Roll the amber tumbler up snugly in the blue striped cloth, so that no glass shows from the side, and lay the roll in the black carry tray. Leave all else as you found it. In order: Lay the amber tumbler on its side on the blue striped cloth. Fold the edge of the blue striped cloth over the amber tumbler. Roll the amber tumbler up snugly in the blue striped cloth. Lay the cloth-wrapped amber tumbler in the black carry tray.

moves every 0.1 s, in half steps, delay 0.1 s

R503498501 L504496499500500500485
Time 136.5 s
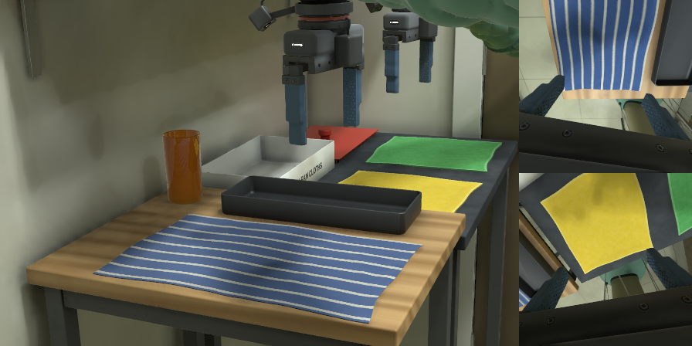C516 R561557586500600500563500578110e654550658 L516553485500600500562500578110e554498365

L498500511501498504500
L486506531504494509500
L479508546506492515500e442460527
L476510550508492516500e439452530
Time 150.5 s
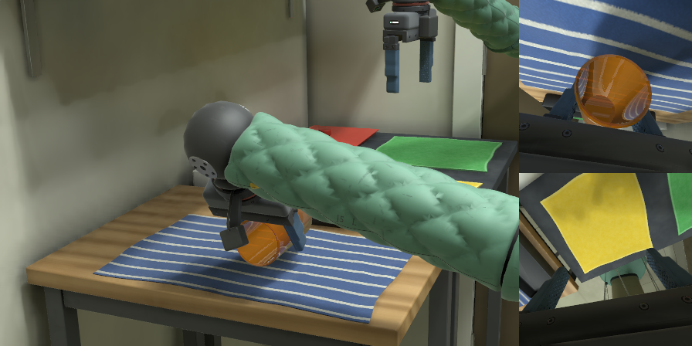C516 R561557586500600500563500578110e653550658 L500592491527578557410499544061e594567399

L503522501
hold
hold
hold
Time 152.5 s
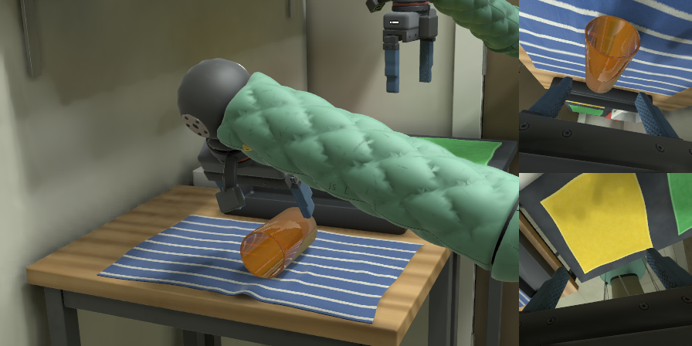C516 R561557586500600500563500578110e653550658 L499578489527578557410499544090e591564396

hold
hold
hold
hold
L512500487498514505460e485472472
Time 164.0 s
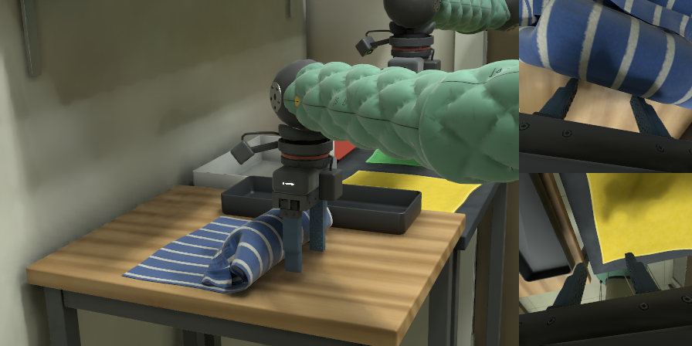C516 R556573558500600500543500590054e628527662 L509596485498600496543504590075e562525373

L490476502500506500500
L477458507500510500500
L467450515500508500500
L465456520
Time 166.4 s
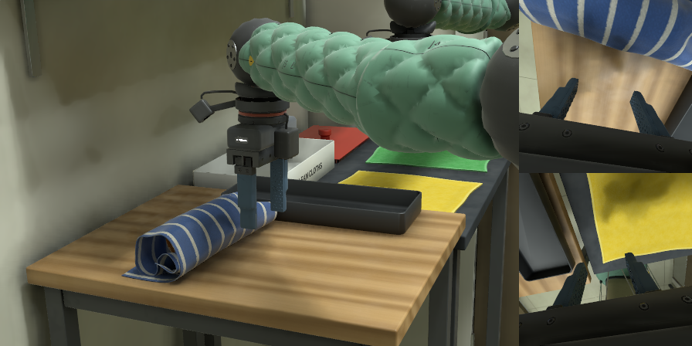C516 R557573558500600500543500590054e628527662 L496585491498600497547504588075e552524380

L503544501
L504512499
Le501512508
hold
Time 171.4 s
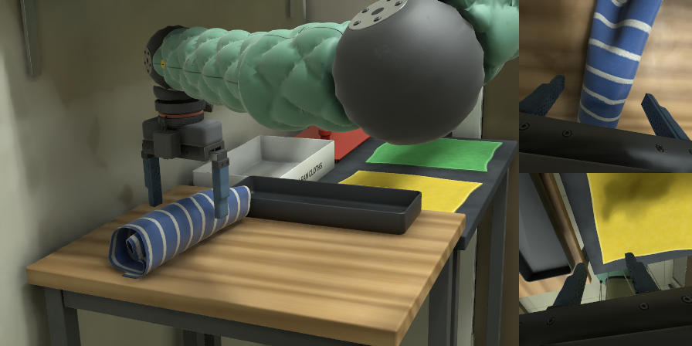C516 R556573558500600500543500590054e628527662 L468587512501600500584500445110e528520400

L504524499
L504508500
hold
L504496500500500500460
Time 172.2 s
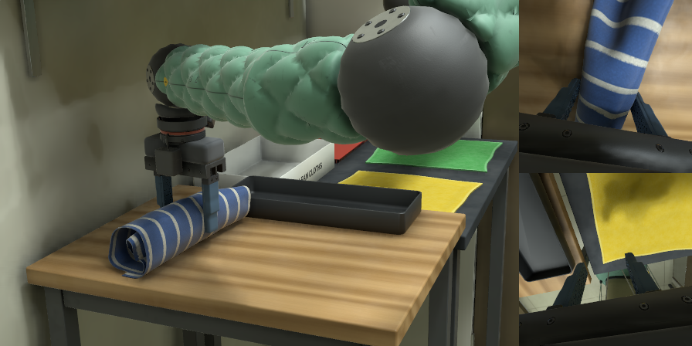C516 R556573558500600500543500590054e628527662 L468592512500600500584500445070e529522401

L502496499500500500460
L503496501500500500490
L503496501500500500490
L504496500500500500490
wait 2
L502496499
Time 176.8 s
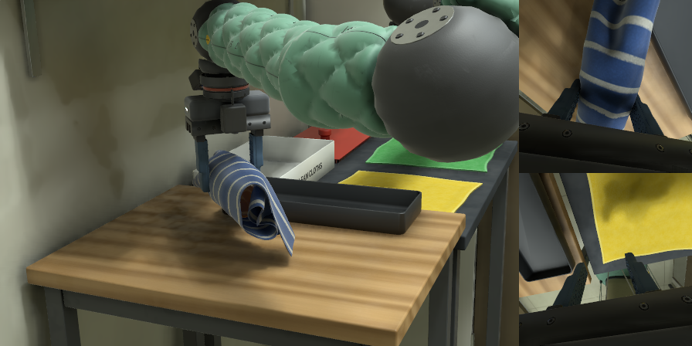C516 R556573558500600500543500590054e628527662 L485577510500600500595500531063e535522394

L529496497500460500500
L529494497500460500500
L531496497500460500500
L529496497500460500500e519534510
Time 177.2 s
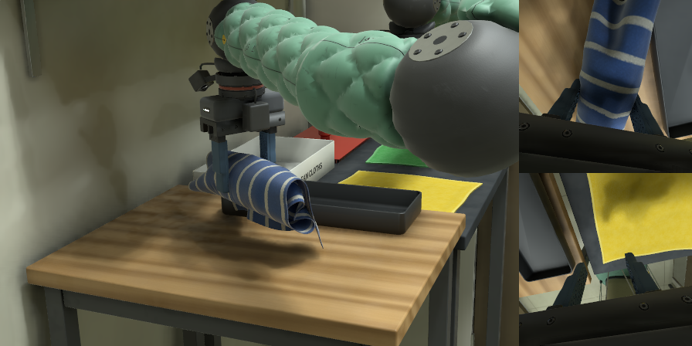C516 R556573558500600500543500590054e628527662 L490577510500600500582500557063e538525392

L527496498500460500500e519534510
L529496497499460498500
L529496497498460501500
L529496497498460501500
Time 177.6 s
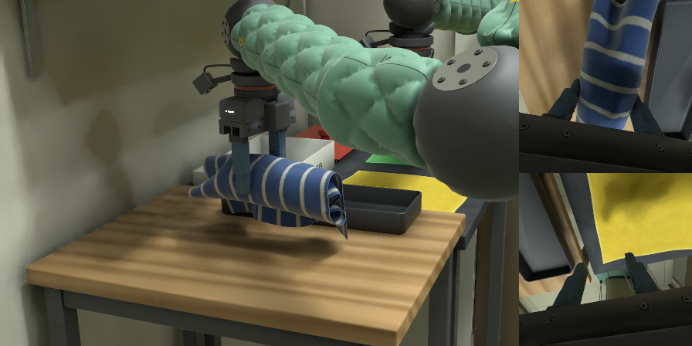C516 R556573558500600500543500590054e627527662 L495577509500600500562500578063e543530392

L527496498500462500500
L519496499500476500500
hold
hold
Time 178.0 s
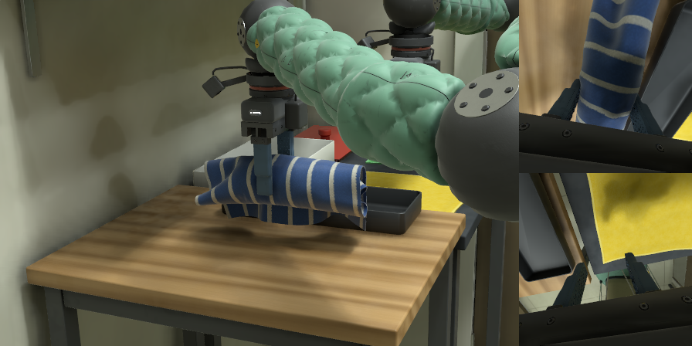C516 R556573558500600500543500590054e627527662 L500578509500600500541500591063e547534392

hold
hold
hold
hold
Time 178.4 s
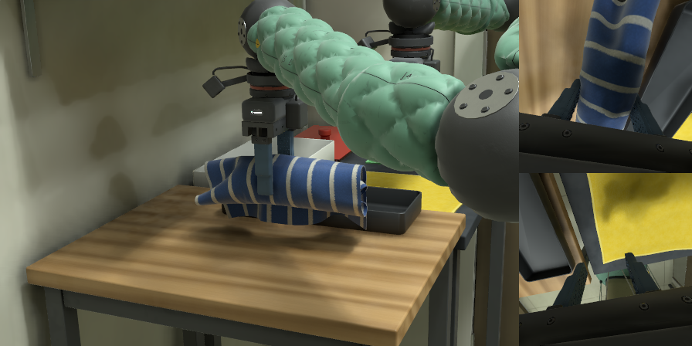C516 R556573558500600500543500590054e627527662 L500578509500600499541501591063e547534392

hold
hold
hold
hold
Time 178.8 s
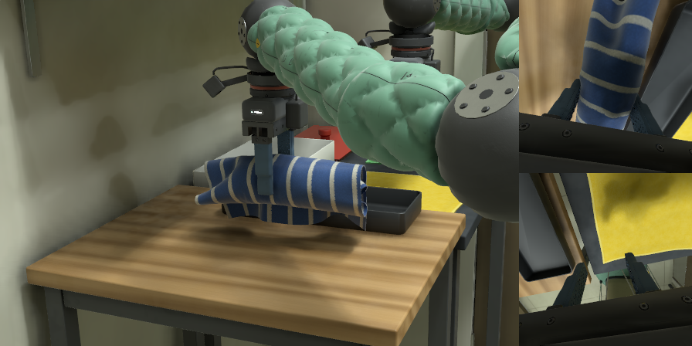C516 R556573558500600500543500590054e627527662 L500577509500600500541501591063e547534392

L521502533
L540510564502500499500
L548514580
L544512575
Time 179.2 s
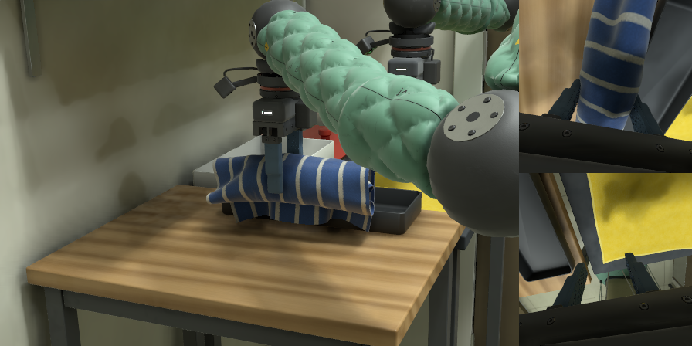C516 R556573558500600500543500590054e628527662 L505579517500600500541500591063e546539397

L537512567
L533514558
L525520548
L522524541
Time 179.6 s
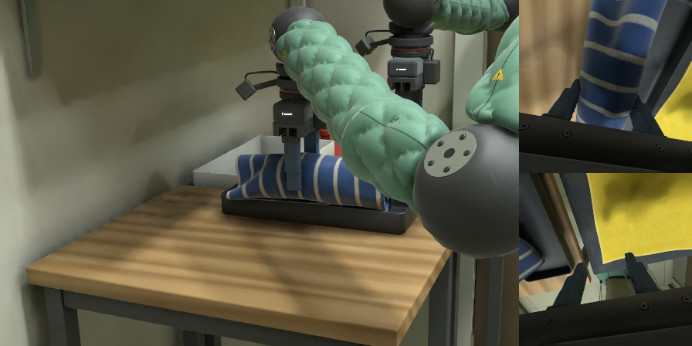C516 R556573558500600500543500590054e627527662 L511583530500600500541500591063e546549410

L519524533
L518522530
L512520521
L508520514
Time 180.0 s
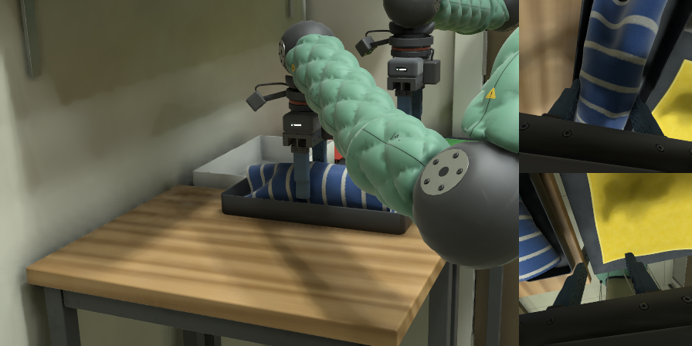C516 R556573558500600500543500590054e627527661 L515589537500600500541500591063e547554416

L505512507
hold
L503498501501500502500
hold
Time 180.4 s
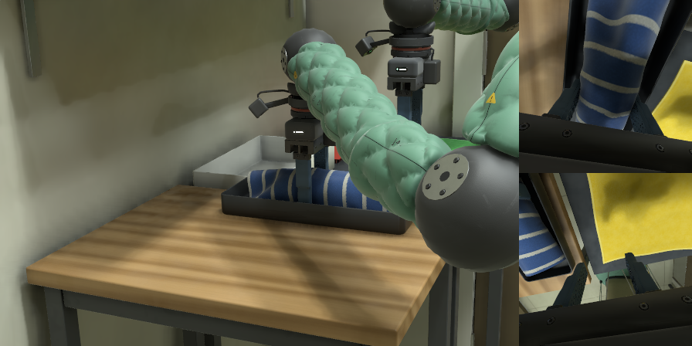C516 R556573558500600500543500590054e627527661 L515591538500600500541500591063e548556418

hold
L502498499500500500516
hold
hold
hold
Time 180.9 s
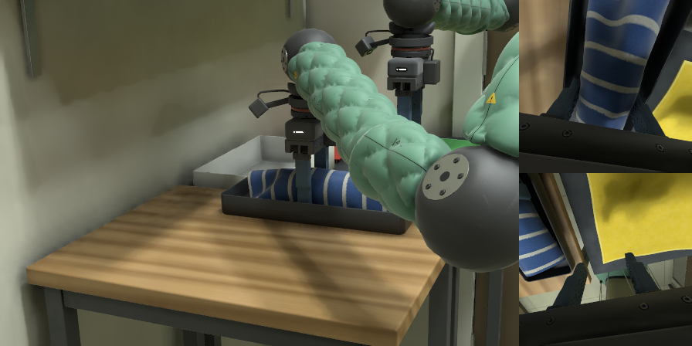C516 R556573558500600500543500590054e627527661 L515591538500600500541500591075e548556418

hold
hold
L503492501
L503474501
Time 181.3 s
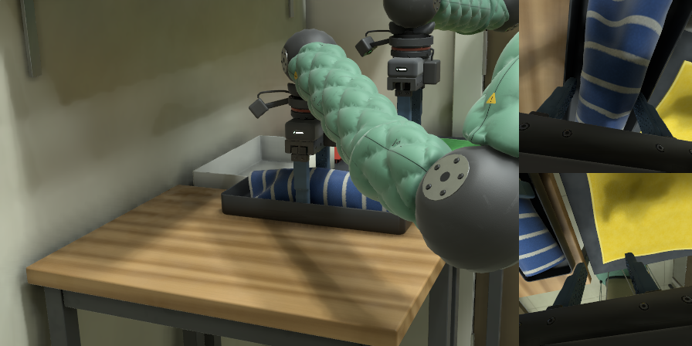C516 R556573558500600500543500590054e627527661 L515591538500600500541500591079e548556418

L503450501500500500516e472478504
L504432499e443448496
L507426495501500502500e428426485
L524434480503500507500e445422463
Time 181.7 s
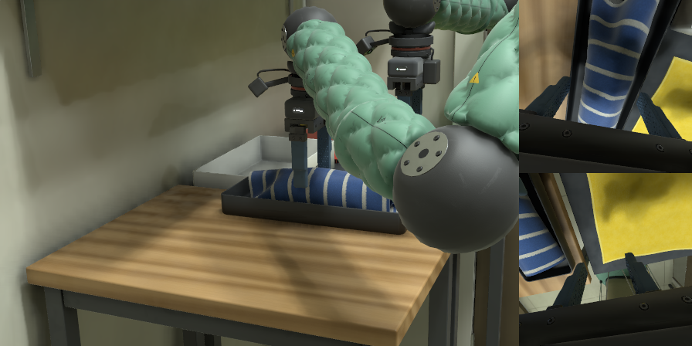C516 R556573558500600500543500590054e627527661 L515582538500600500541500591095e542551417

L545446461507500512500e480436441
L563464446509500518500
L573476438510500522500
L574482437510500522500
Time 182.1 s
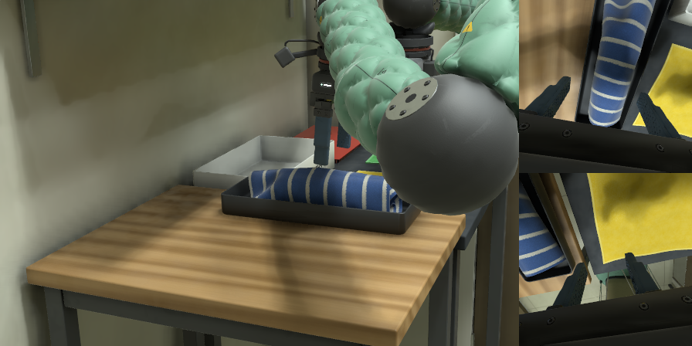C516 R556573558500600500543500590054e627527661 L524572530489599505541500591095e537537405

L568484442510500520500
L544490464507500512500
hold
hold
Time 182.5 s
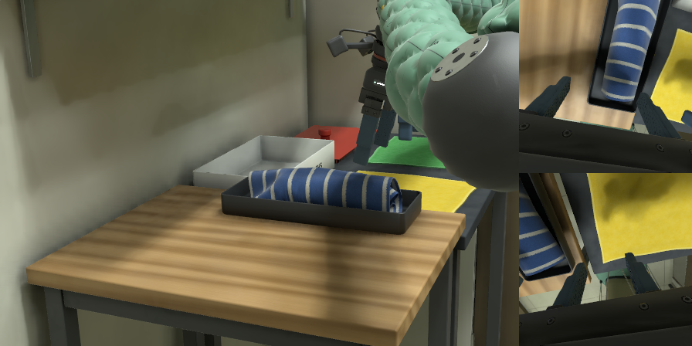C516 R557572558500600500543500590054e627527662 L535570520478597511541499591095e543527390

hold
hold
hold
L506496498
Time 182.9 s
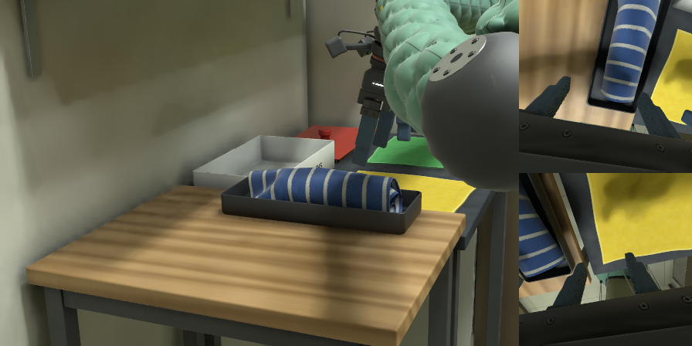C516 R556573558500600500543500590054e627527662 L535570521478597511541499591095e543527390

L506498498
hold
hold
hold
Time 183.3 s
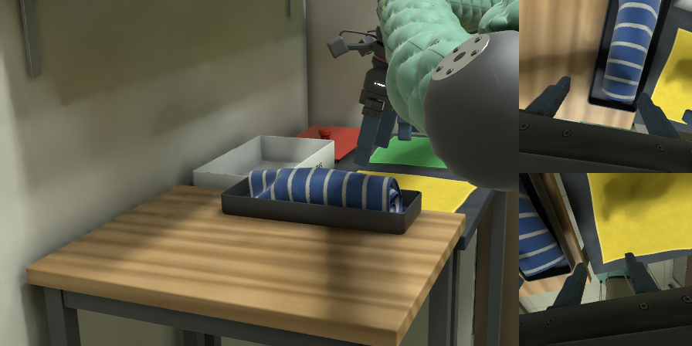C516 R556573558500600500543500590054e627527662 L535570520478597511541499591095e543527389

hold
hold
hold
hold
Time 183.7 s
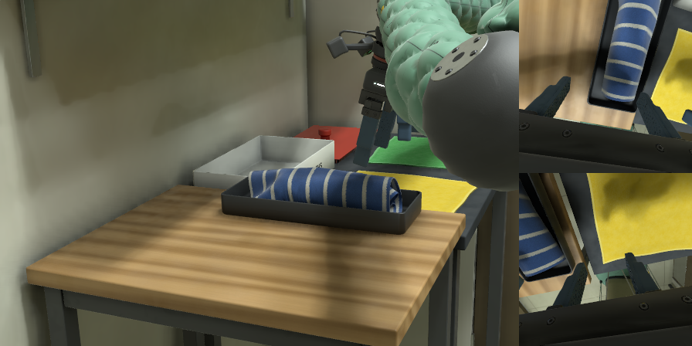C516 R556573558500600500543500590054e627527662 L535570520478597511541499591095e543527389

hold
hold
hold
hold
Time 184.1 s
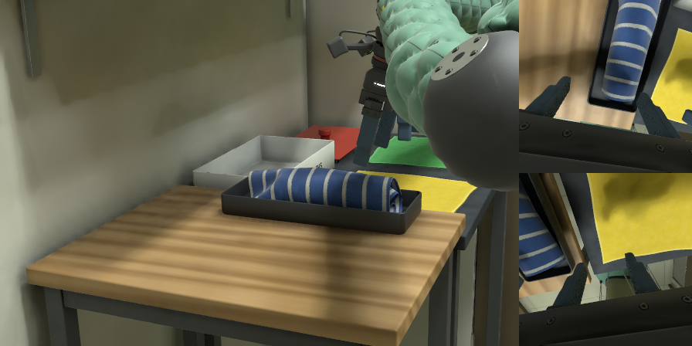C516 R556573558500600500543500590054e627527662 L535570520478597511541499591095e543527389

done
